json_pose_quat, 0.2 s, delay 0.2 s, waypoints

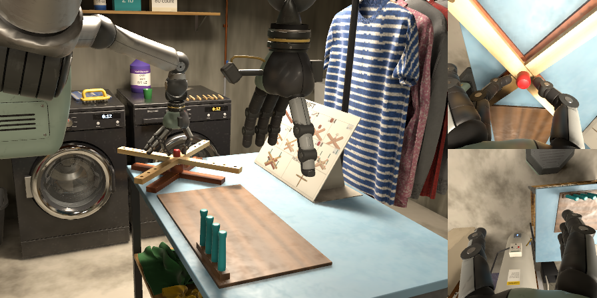R 415 -335 379, 0 0 -100, 0 100 0, 126, tips 0 -75 145, 23 74 147, 0 74 147, -23 74 147. L 523 600 93, -1 0 -100, 100 1 -1, 36, tips 0 28 145, 23 -102 129, 0 -26 147, -23 -103 129. Base. Camera 82 -922 580, 36 89 -29, 93 -37 2
{"right": {"position": [0.415, -0.335, 0.379], "rotation": [0.001, 0.000, -1.000, 0.000], "gripper": 0.126, "thumb": [0.000, -0.075, 0.145], "index": [0.023, 0.074, 0.147], "middle": [0.000, 0.074, 0.147], "ring": [-0.023, 0.074, 0.147]}, "left": {"position": [0.523, 0.600, 0.093], "rotation": [0.003, -0.703, -0.711, 0.000], "gripper": 0.036, "thumb": [0.000, 0.028, 0.145], "index": [0.023, -0.102, 0.129], "middle": [0.000, -0.026, 0.147], "ring": [-0.023, -0.103, 0.129]}, "base": [0.000, 0.000, 0.000]}

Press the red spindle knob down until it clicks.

{"right": {"position": [0.416, -0.336, 0.379], "rotation": [0.000, 0.000, -1.000, 0.000]}, "left": {"position": [0.524, 0.600, 0.093], "rotation": [0.003, -0.703, -0.711, -0.001], "gripper": 0.032, "thumb": [0.000, 0.024, 0.145], "middle": [0.000, -0.023, 0.147]}}
